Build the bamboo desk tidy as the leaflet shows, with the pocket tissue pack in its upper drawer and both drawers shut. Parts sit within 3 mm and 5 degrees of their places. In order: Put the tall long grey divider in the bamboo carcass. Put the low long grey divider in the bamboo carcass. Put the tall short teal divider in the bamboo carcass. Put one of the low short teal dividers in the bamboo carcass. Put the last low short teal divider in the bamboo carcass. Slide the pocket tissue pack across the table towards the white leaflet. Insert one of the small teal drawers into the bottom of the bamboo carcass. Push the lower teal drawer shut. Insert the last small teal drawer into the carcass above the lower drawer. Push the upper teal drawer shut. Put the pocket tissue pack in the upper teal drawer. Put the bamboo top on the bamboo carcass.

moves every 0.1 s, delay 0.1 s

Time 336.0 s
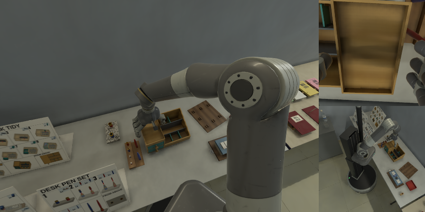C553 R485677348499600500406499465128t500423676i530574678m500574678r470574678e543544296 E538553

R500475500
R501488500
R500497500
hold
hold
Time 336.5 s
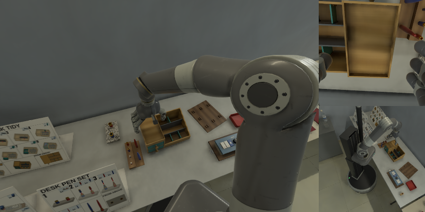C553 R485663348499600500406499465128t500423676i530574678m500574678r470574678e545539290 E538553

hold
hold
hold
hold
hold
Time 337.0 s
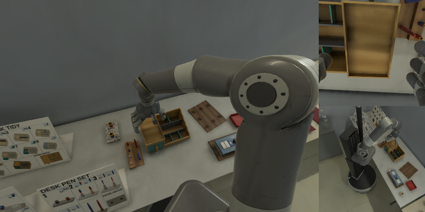C553 R485663348499600500406499465128t500423676i530574678m500574678r470574678e544540290 E538553

hold
hold
hold
hold
hold
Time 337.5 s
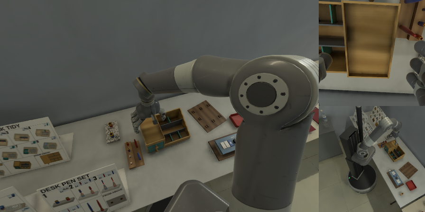C553 R485663348499600500406499465128t500423676i530574678m500574678r470574678e544540290 E538553

done
